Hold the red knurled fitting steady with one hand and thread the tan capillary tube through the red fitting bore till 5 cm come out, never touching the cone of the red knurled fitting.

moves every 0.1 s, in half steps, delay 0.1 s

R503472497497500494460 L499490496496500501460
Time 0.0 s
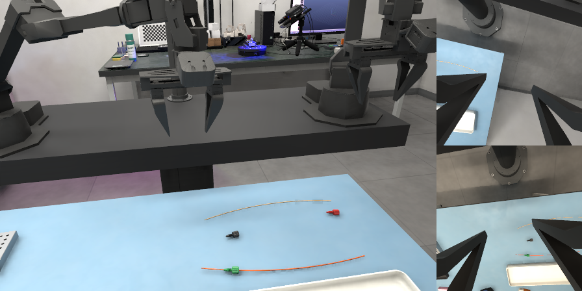C526 R482552375498600501599502515066 L572544387500600502599499514066

R496470493498490491460 L488494492496510504460
R484464485496474490460 L469504485494526511460
R467462476498454489486 L446512474491548519484
R453458464496438487500 L424518462488566528500
R441466457496430487500 L408522454483576532500
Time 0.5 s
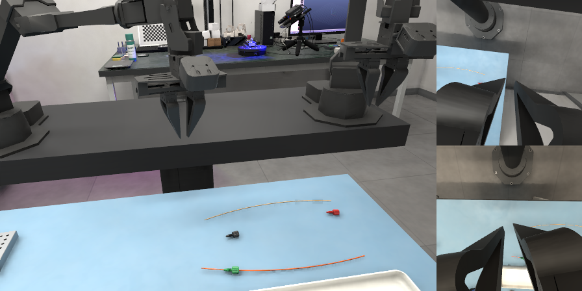C526 R478553373499600502593501537014 L567547385493600500599507493014

R434478455496424490500 L399524449480578535500
R431482455496422490500 L396526449476578533500
R431486455496422490500 L393532452473578533500
R431486455496422490500 L393534452466578531500
R431486455496422490500 L389534450463576531500
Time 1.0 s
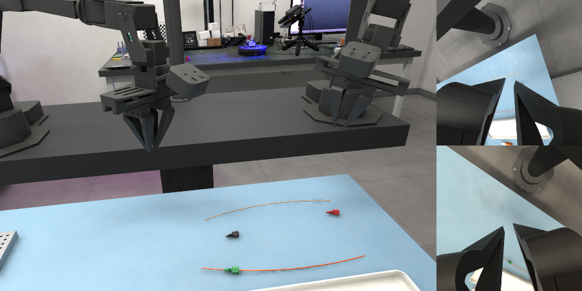C526 R463557364500600502554498584014 L546556377469595498573522435014

R431486458496422490500 L383534447458574528500
R431486458495422488500 L376534446454572526500
R441504465496424490500 L383548450452568522500
R457532477498428491500 L398566463455562517500
R475552488497444494500 L427576474464544511500
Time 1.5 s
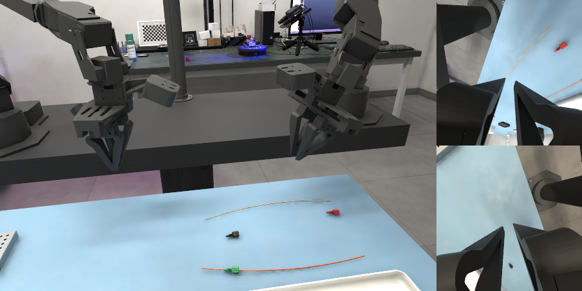C526 R452562358501600503507497600014 L527567370453588492533509406014

R492558494497464494500 L457576483477524508500
R500548497497482497500 L479560489
R502536496 L490538493
L493516493
R502502496 L493502495
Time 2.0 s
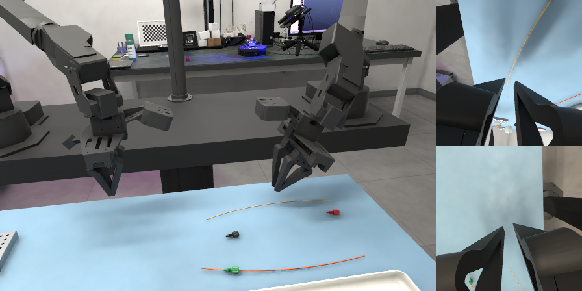C526 R450572358501600503492497600014 L522579368450586490522501403014

hold
hold
L493492495
L488492490
L482492484494498503500
L475494479
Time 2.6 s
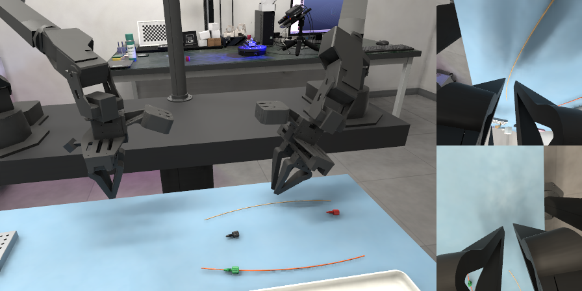C526 R450573358501600503492497600014 L522580367450586490523502403014

L471498480494496503500
L468504483496498504500
L469508485
L472510485
L475510485494500503500
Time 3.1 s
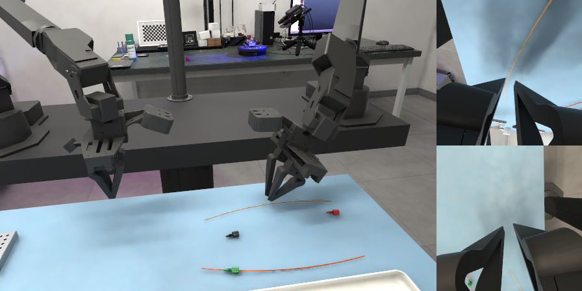C526 R450573358501600503492497600014 L518583366450586489524501403014

L476506486
L479502486
L482498489
hold
L483498494
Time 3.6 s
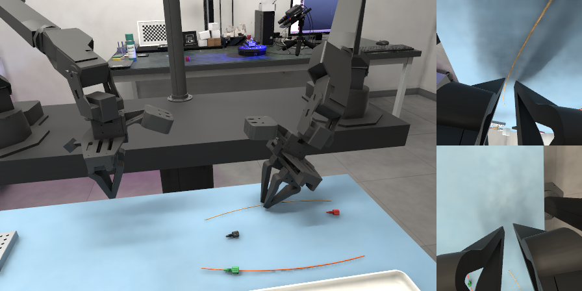C526 R450573358501600503492497600014 L517585365450586488525501403014

L483498494
hold
hold
L489486491
L492474488494500503500
L493472487
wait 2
L493472487494500503492
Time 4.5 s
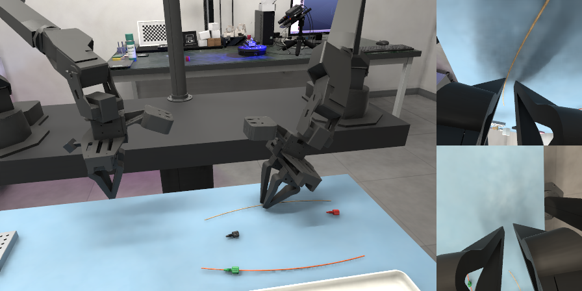C526 R450573358501600503492497600014 L517585365450586488525501403014

hold
hold
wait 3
R503490494 L479470486494502503500
L462470486497508503500
L442470488497514503500
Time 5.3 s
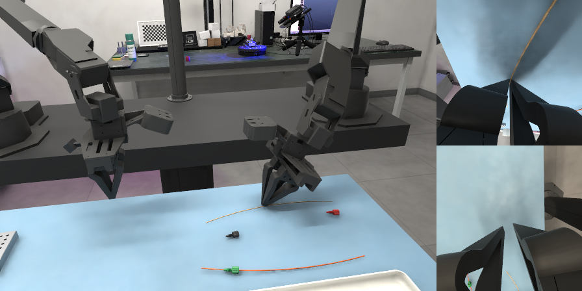C526 R450573358501600503491497600014 L517585365450586488524501403002

L428480493497518503500
L424486494496520501500
L424486491496520501500
L424484488496520501500
L425484487497520503500
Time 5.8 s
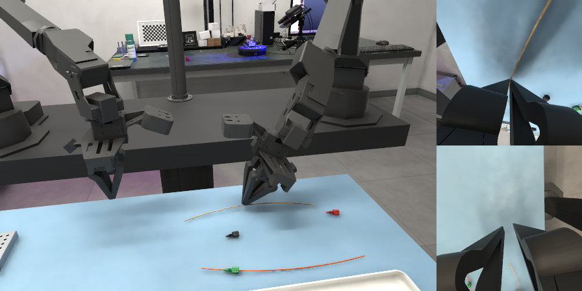C526 R450573358501600503491497600014 L505584365449586495513501401002

L434488487496518504500
L445490491496514504500
L461488490496510504500
L474484489
L482482489
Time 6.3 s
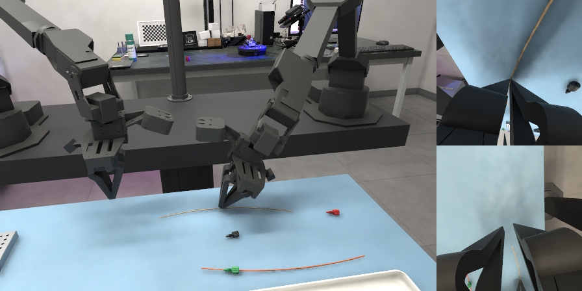C526 R450573358501600503491497600014 L495585364449586500503502400002

hold
hold
L489482491494502503522
hold
hold
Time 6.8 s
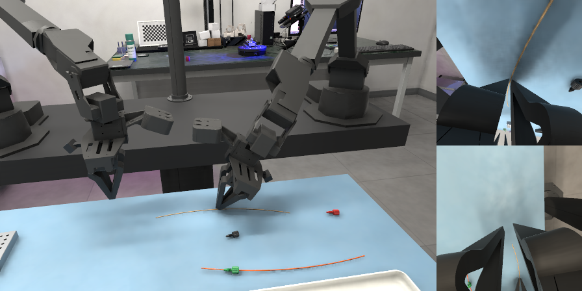C526 R450573358501600503491497600014 L495585364449586500503502400023

hold
L490476493
L507446493496500504500
L530416491494498503500
L569400486493498498500
L604400474489498491500
L636426473489500485500
